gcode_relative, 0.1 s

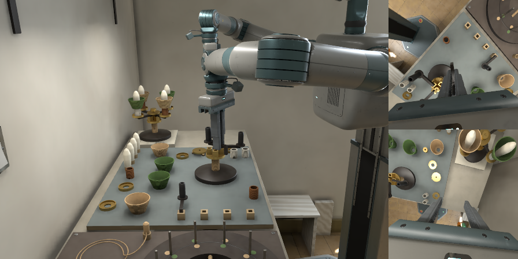R 461 -371 293, 0 0 -100, -11 -99 0, 70. L 528 65 174, -2 2 -100, 74 67 0, 9. Base. Camera 760 1056 564, -15 -94 -31, -99 16 -3

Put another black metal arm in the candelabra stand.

T2 G91 G1 X4.5 Y-12.6 Z6.9 A-0.2 B0.0 C4.1 S0.0
